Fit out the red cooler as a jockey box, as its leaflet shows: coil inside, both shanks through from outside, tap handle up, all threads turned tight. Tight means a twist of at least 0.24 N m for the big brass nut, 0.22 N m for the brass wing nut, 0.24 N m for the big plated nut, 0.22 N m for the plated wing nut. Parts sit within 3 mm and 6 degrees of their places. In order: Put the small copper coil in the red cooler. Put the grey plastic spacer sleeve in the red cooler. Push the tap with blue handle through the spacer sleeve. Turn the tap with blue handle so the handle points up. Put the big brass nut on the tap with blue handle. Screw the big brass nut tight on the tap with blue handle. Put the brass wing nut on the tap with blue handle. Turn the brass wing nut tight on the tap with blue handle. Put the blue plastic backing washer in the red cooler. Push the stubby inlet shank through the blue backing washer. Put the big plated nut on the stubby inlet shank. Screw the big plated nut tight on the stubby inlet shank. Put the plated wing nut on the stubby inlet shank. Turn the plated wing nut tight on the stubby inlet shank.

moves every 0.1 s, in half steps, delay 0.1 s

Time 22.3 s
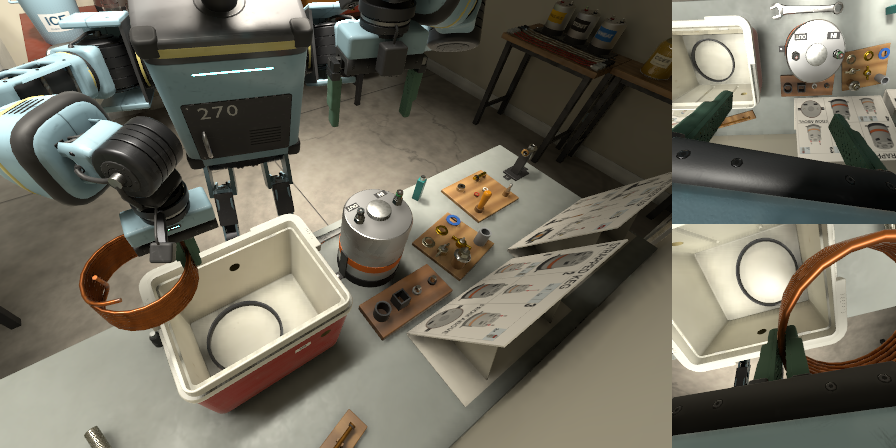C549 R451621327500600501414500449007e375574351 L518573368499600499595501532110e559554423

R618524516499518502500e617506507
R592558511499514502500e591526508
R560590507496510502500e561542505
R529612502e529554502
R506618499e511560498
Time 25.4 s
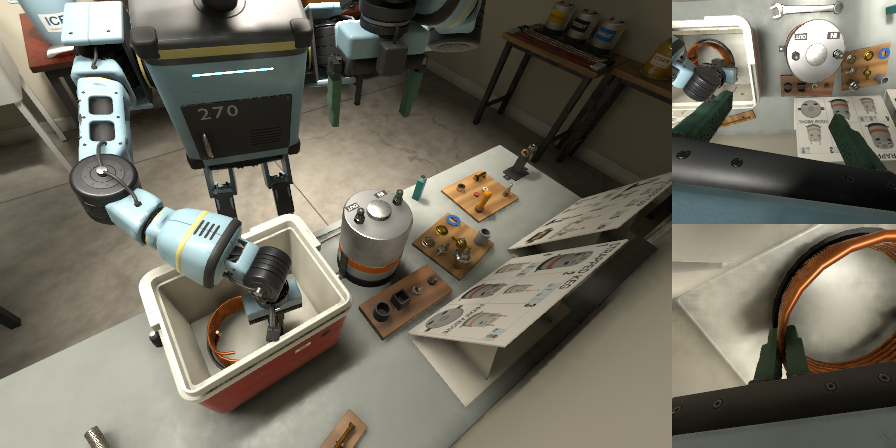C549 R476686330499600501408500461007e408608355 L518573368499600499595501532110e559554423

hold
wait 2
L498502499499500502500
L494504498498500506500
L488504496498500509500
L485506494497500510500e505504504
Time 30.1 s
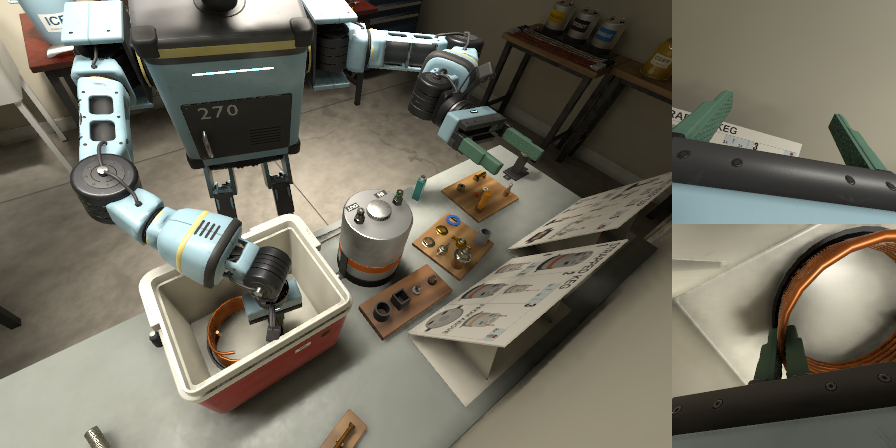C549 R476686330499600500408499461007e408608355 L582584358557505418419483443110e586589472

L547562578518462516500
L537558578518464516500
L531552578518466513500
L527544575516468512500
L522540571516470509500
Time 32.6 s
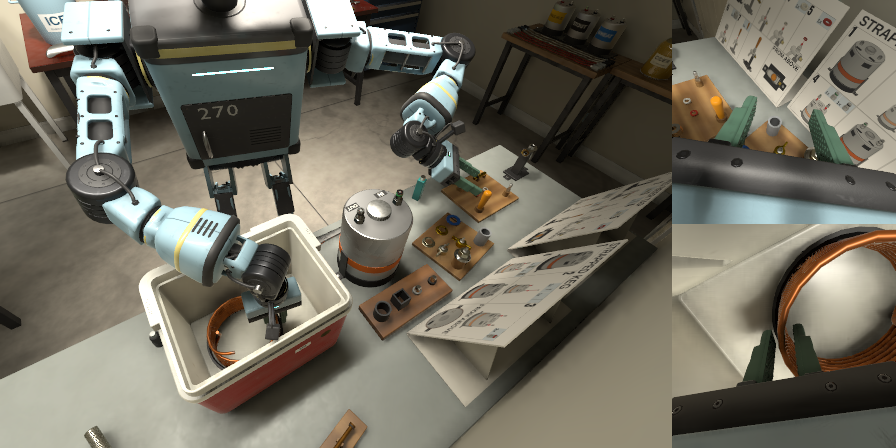C549 R476682330499600500408500461022e407606355 L600642407589542483481500402060e585597482

R500400500e487444488 L500614500e497536460
R500390503e489442492 L503614500500500500500
R500380503e492436494 L516606495
R502378501e494436498 L532598494
R500402503e500450500 L543568492500502500500
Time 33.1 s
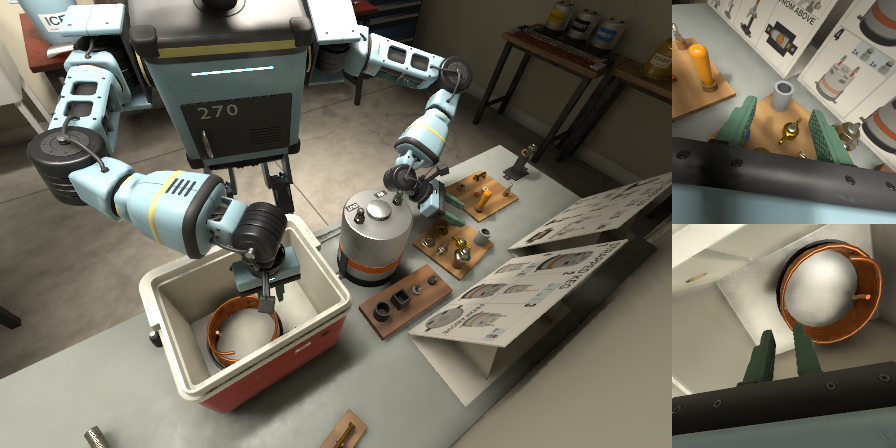C549 R476654330500600500408500461022e404590352 L601673406589542483481500402060e583607472

R500426500 L546536492
R500464500 L528514496
R500488500
hold
hold
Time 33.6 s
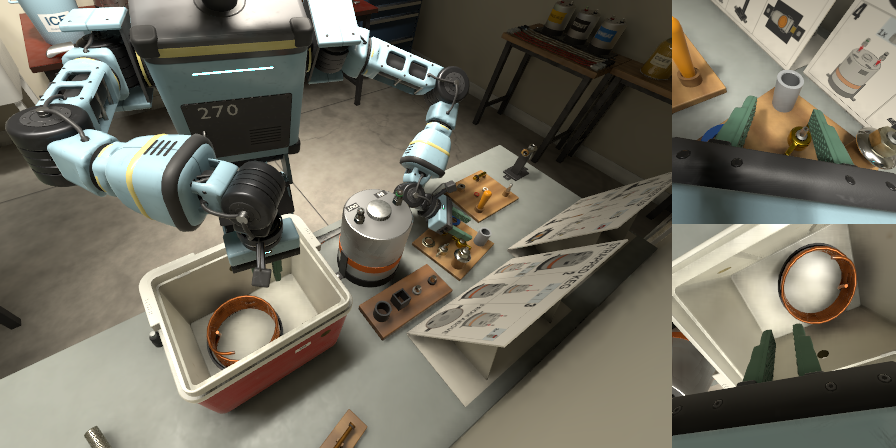C549 R477638330499600500408500461022e404582352 L609683405589542482480500402060e583611469

hold
hold
L510496493500498500493
L518494489
L526502489
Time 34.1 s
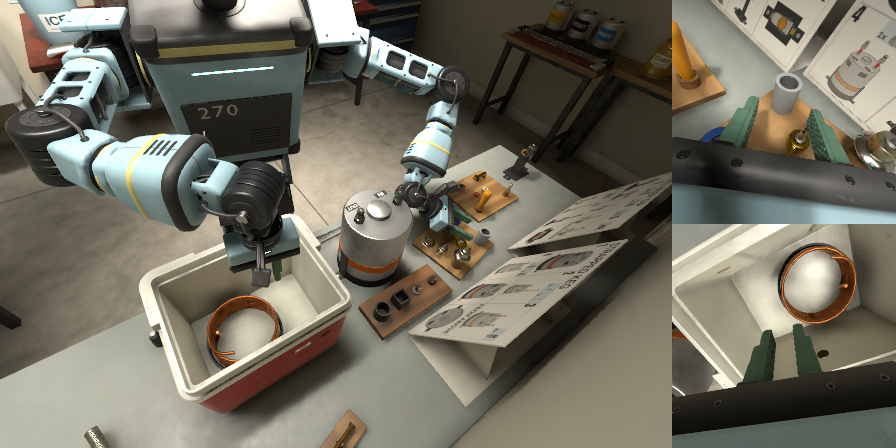C549 R477638330499600500408500461022e404582352 L611683404589542483481500402053e583610469

L528510493
L529514494
L529514494
L529514494
L526514495
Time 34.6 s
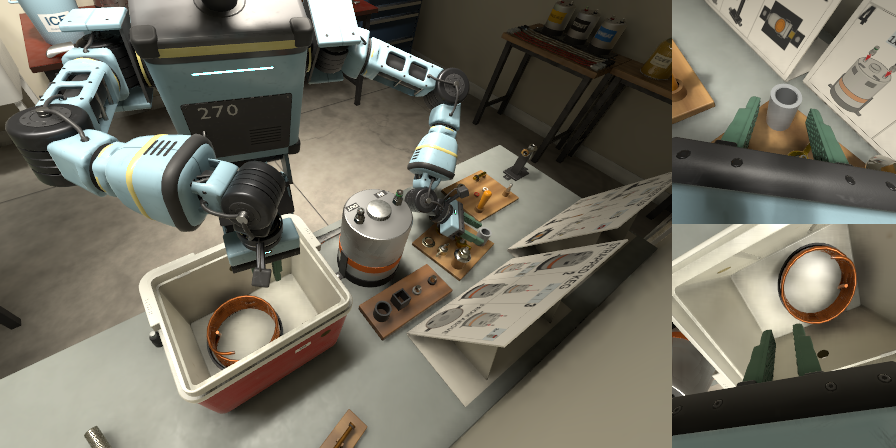C549 R477638330499600501408500461022e404582352 L619685402589542483481500402053e582611468

L517508498
hold
hold
L500500500500500500460
L501500498500500500460
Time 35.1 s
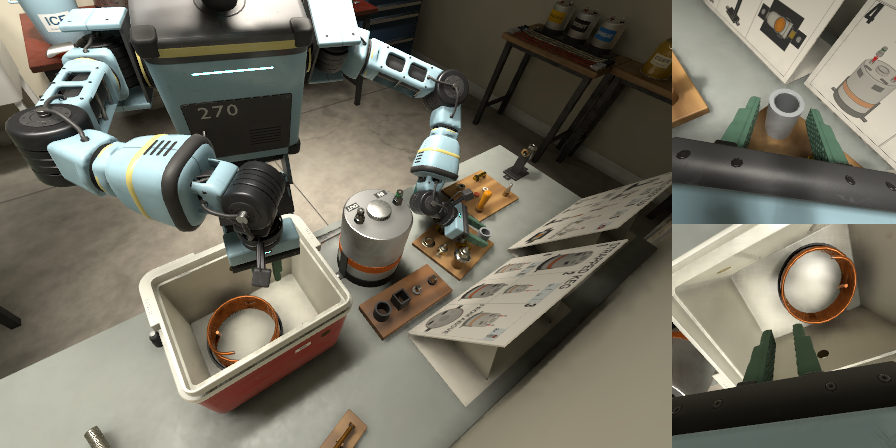C549 R477638330499600500408500461022e404582352 L621687402589542483481500402053e582612467

L500500500500500500460
L500500500500500500466
hold
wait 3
R500462500 L500486500
R500428500 L500472500
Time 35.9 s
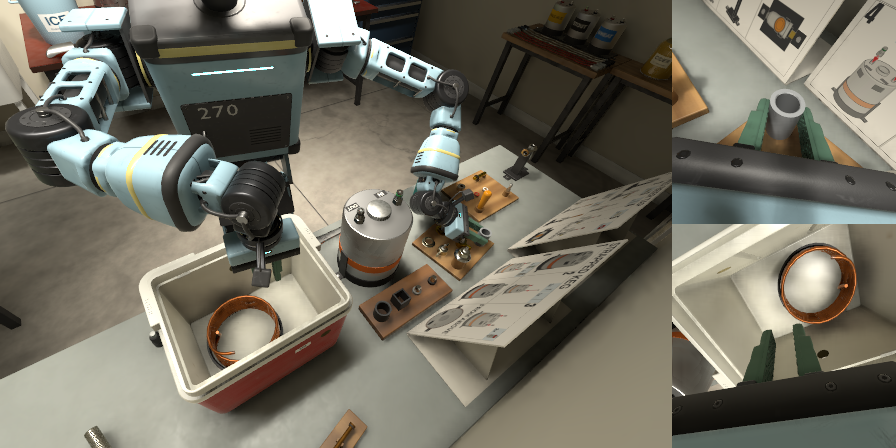C549 R477638330499600501408500461022e404582352 L622687402589542483481500402033e582612467

R500442503 L500454500
L499444502
L500434500
L501424498
L500406500
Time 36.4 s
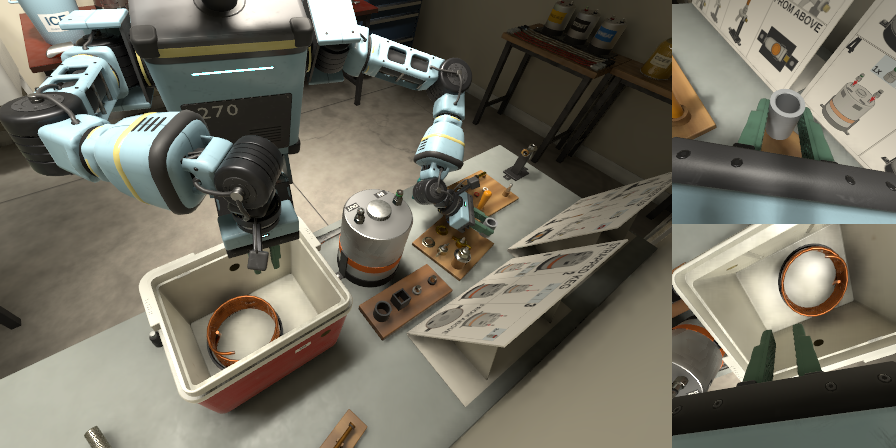C549 R477628330499600501408500461022e404577353 L621674402589542483481500402033e584606473

L500388500
L500376500
L500376500
L501376498
L501382498
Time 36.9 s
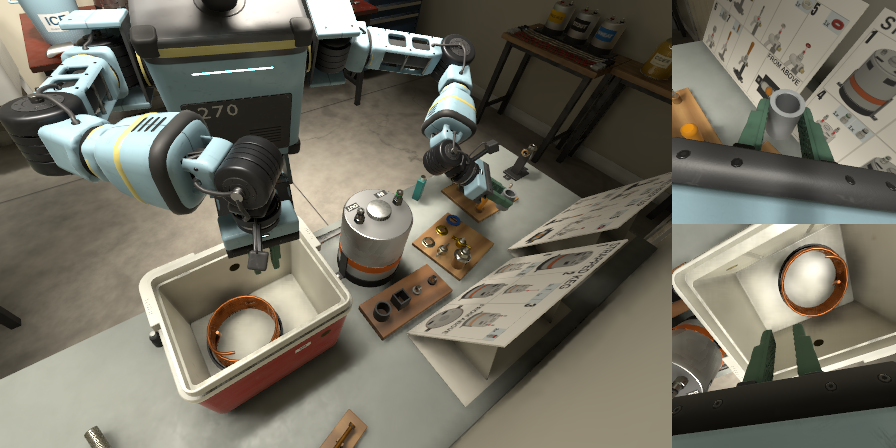C549 R477628330499600501408500461022e404577353 L621644402589542482481500402033e585595483

L500404500
L500430500
L502462501
hold
L501498498500500500500
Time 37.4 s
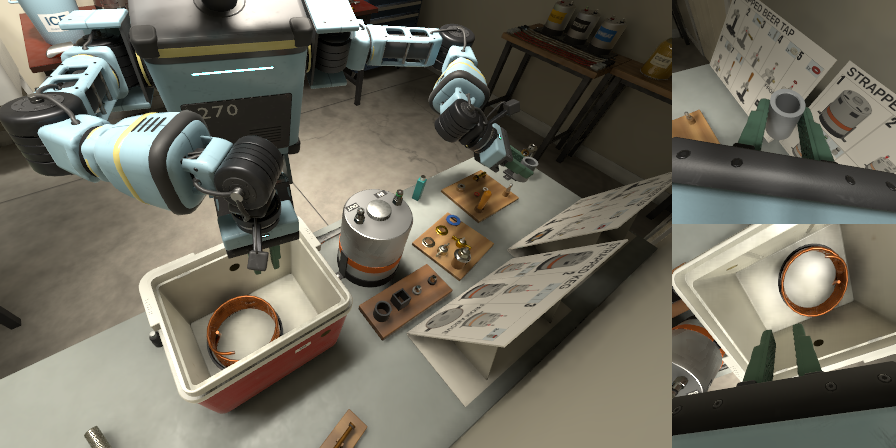C549 R477628330499600501408500461022e404577353 L621622402589542483481500402033e584591487

hold
hold
B506496500
B517490500
B530484500
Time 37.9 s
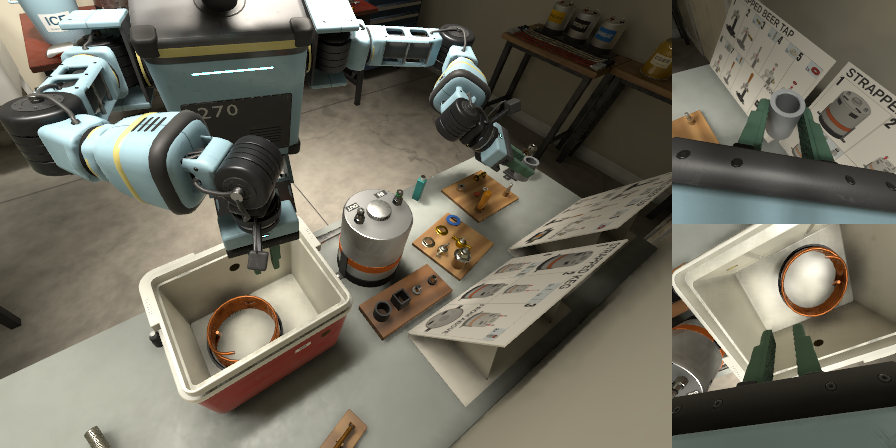C549 R477628330499600500408500461022e404577352 L621621401589542483481500402033e584591486

B541478500
B549473500
B553471501
B554471501
B551472500
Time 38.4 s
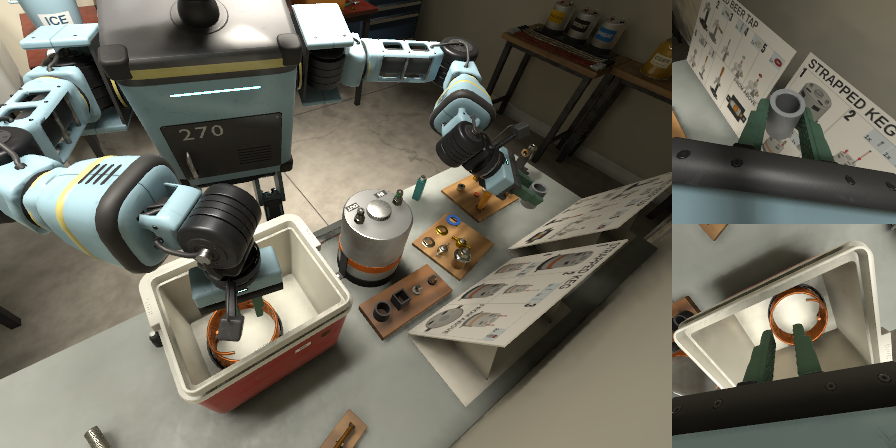C549 R472628305499600500408500461022e399577327 L617621376589542483481500402033e579591461

B546474500
B539478500
B528484501
L501500506 B516491500
R502496507
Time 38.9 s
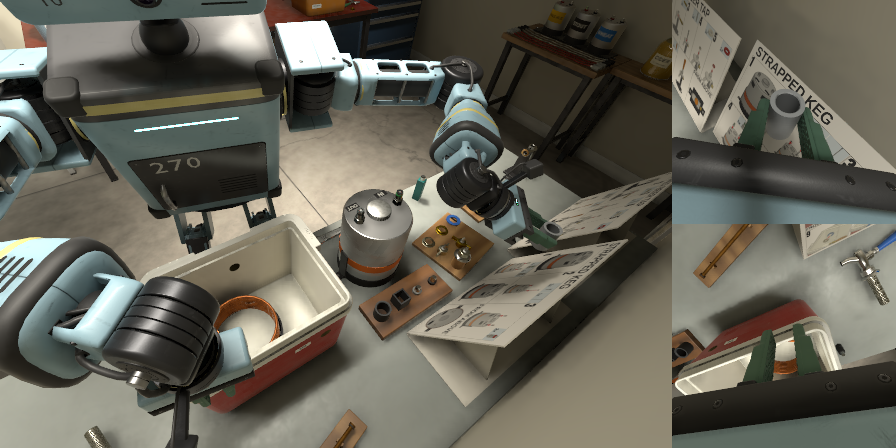C549 R467629278500600501408500461022e395577301 L612621349589542483481501402033e575591435

hold
hold
hold
hold
hold
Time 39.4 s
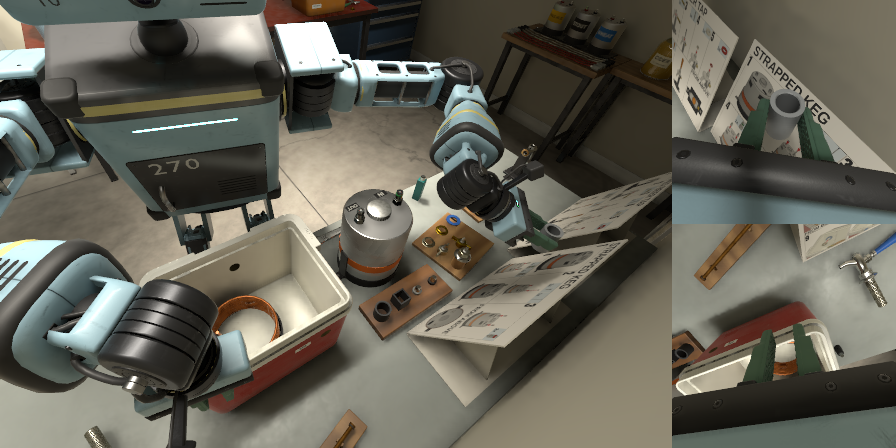C549 R467628277499600500408500461022e394577300 L612621349589542483481500402033e574591434

hold
hold
R483512490503496502536
R462528477506492505500
R439544465511488506500
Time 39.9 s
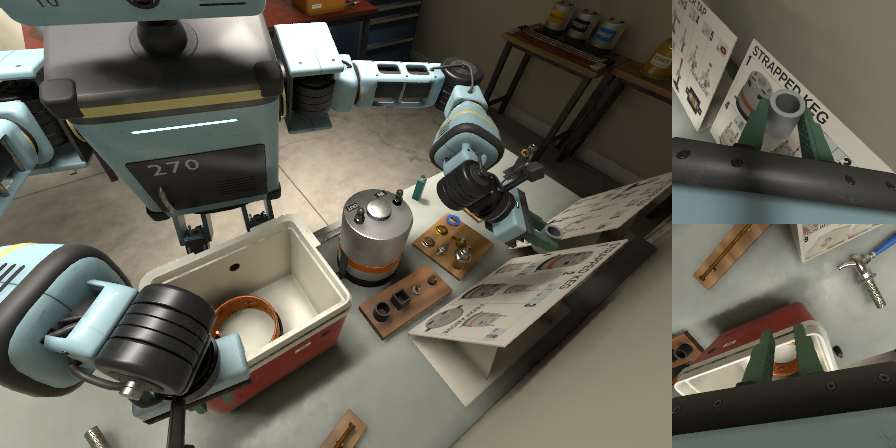C549 R466629276499600501409499460030e394578299 L612621349589542483481500402033e574591434

R424552455514486508500
R416556449516484509500
R416558449516482509500e475528494
R417558451514484511500e485526496
R417558451514484511500e493528500
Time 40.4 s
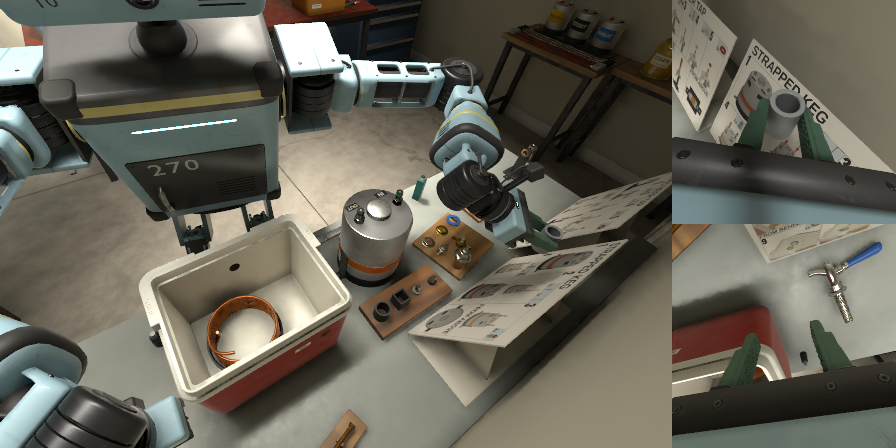C549 R446643265491599513415499447058e385586297 L612621349589542483481500402033e574591434

R417558451514482511500
R419558452516484509500
R424568461511486508500
R434576475510488507500
R458570493505492504500
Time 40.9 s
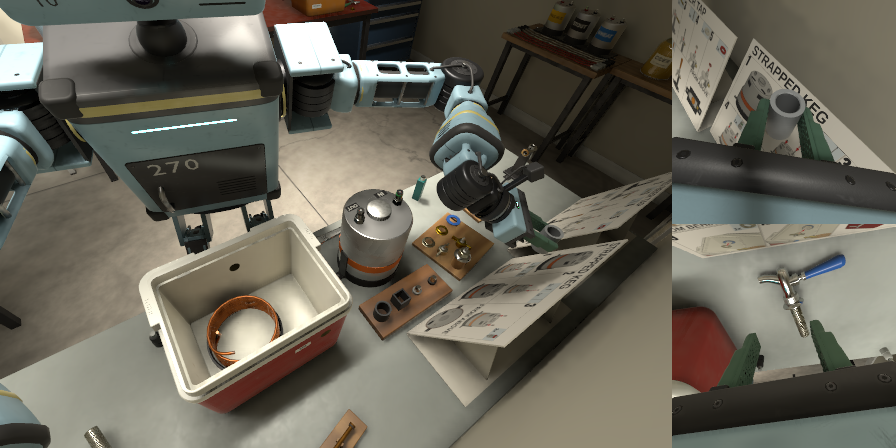C549 R425658253480595524423500436058e386596297 L612621349589542483481500402033e574591434

R478556506
R492530507
hold
R500500500
hold
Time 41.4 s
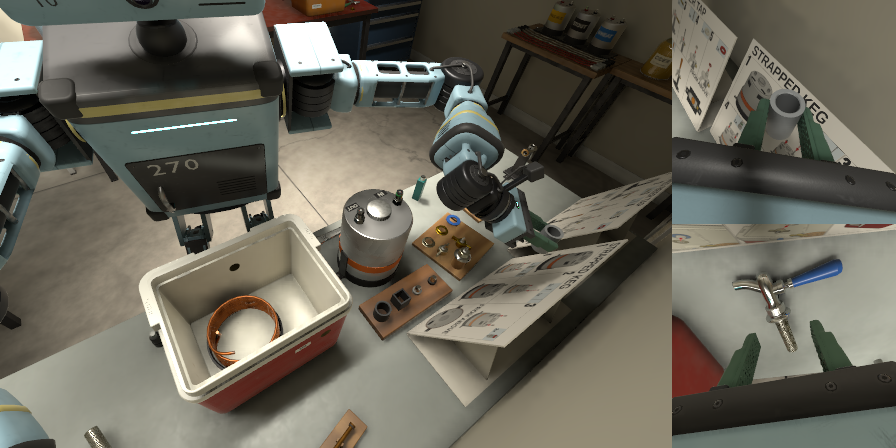C549 R417672252477594526426500433058e385602298 L612621349589542483481500402033e574591434

R499504502500500500493
R502522511500492500500
R503540522500486500500
R502550527502482501500e489516502
R501548526500484500500
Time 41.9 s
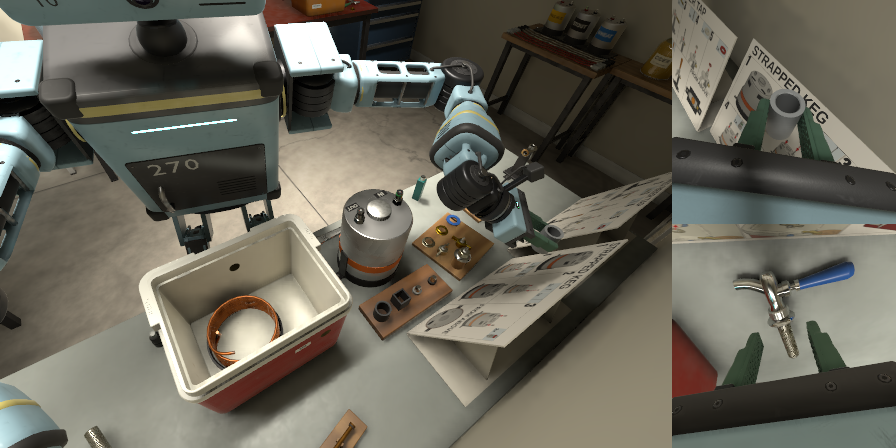C549 R417678256475594524431500428051e383604298 L612621349589542483481500402033e574591434

R498542519500490500500
R493534512
R492532507
R490532507
R491532508
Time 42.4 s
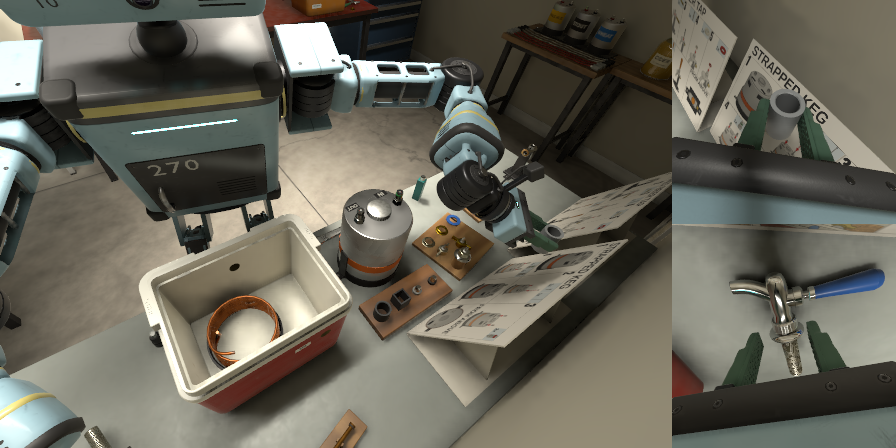C549 R416688260473594522436500423051e381609299 L612621349589542483481500402033e574591434

R492528507
R495518504
hold
hold
R500500500500500500460
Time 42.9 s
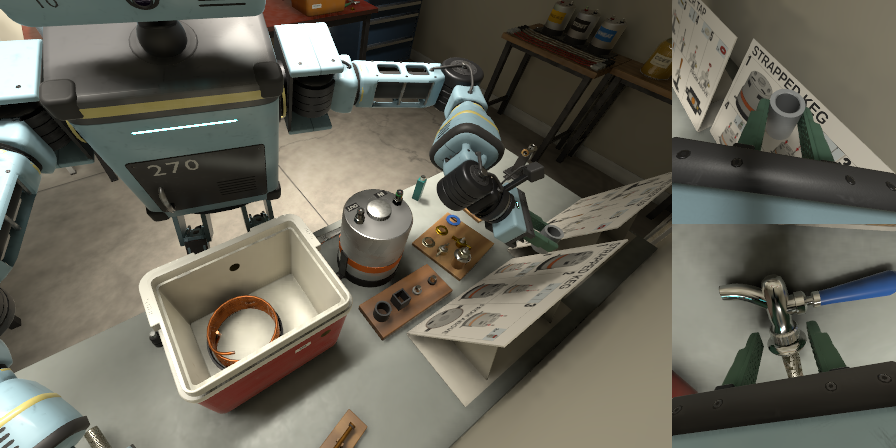C549 R414693261473594523436500423051e380612299 L612621349589542483481500402033e574591434

R500500500500500500460
R500500500500500500460
R500500500500500500469
hold
hold
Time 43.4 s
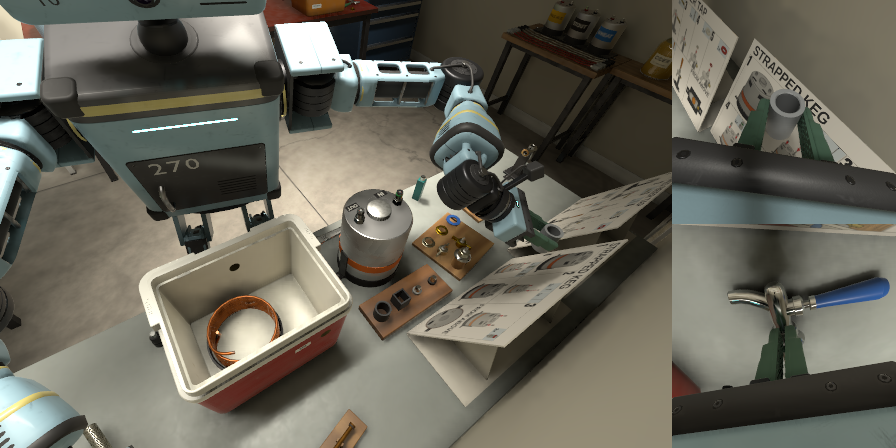C549 R416690260474594522436500423000e380610299 L612622349589542483481500402033e574591434

hold
hold
hold
R494506508
R494488508502500501540
R495472504500500500540
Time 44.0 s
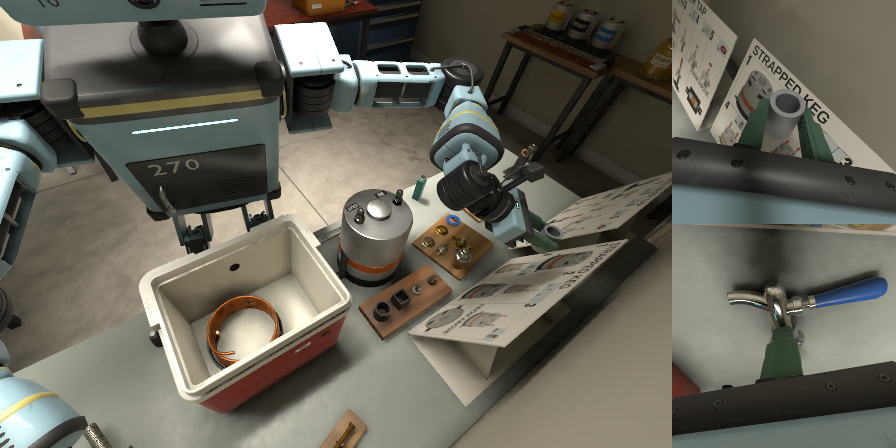C549 R415690260473594522436500423000e380610299 L612622349589542483481500402033e574591434

R497460500500500500540
R500460503500500500540e489472494
R500466500500500500527
R501478498
hold
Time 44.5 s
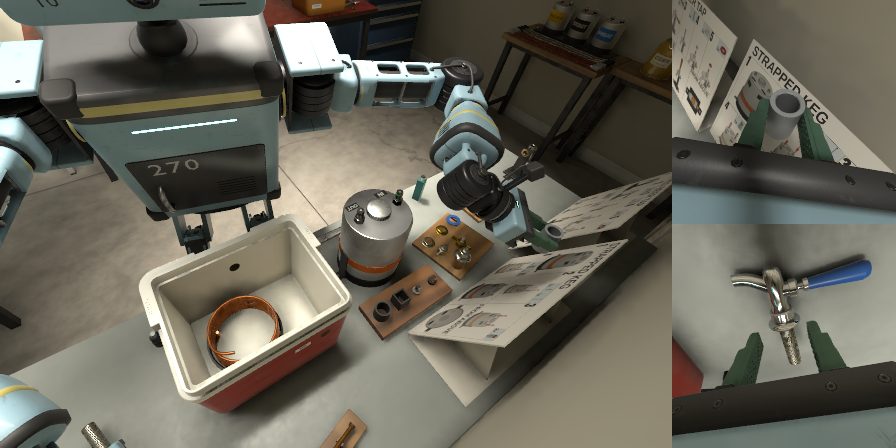C549 R415681261473594522436499423056e375604297 L612621349589542483481500402033e574591434

R500500500
hold
hold
R499510502500500500494
R499522502
R497534500500502500500
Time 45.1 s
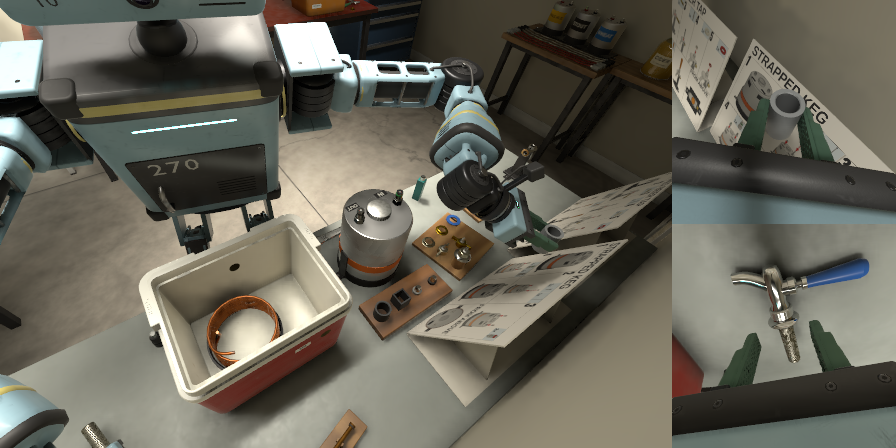C549 R414682261473594522436500423051e375605297 L612621349589542483481500402033e574591434

R497540500500504500500
R496540502
R495536504
R495532504
R494528505
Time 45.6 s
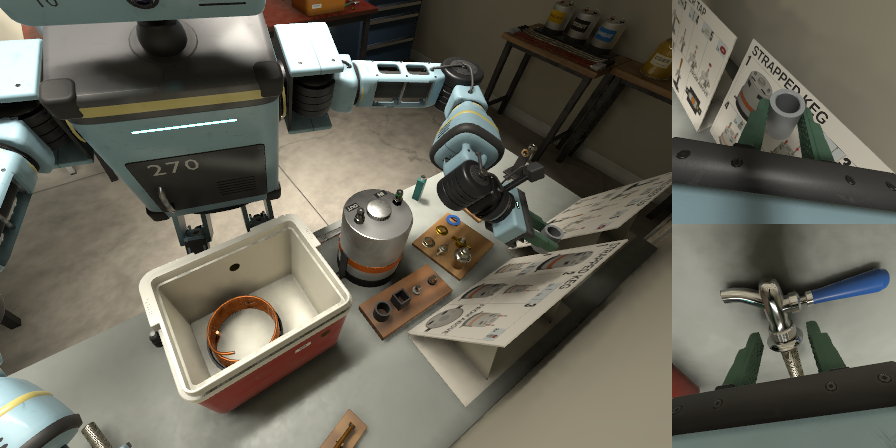C549 R413691261474594523434500424050e377610299 L612621349589542483481500402033e574591434

R494520505
R495514504
R499510502
hold
hold
